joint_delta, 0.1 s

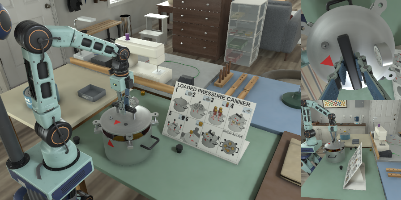R joints 10 -2 -3 123 0 59 77, 362 -78 1006, 0 0 -100, 100 -1 0, 21. Torso joints 299. Base. Camera -410 -775 1692, 69 49 -53, 56 -83 -4

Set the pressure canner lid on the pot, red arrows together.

R500495500504500500502492 B500500500
